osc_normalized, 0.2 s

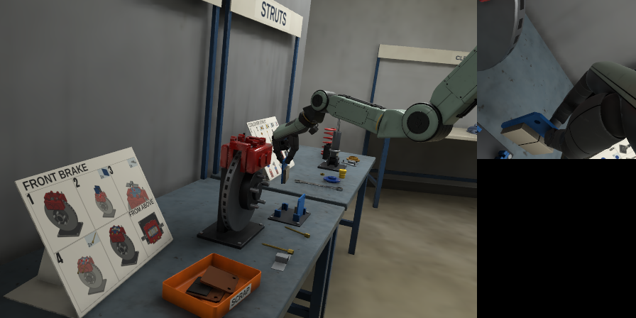R 784 -59 934, 14 -31 -94, 91 41 -1, 0, tips 19 47 148, 22 66 150, 8 54 76, -13 51 67. Base. Camera -88 1060 1241, 69 -69 -22, -69 -71 9

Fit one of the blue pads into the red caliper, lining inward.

[0.007, 0.113, 0.282, 0.010, -0.005, -0.023, 1.00, 0.000, 0.000, 0.000, 0.000, 0.000, 0.000, 0.000, 0.000, 0.000, 0.000, 0.000, 0.000, 0.000, 0.000, 0.000]
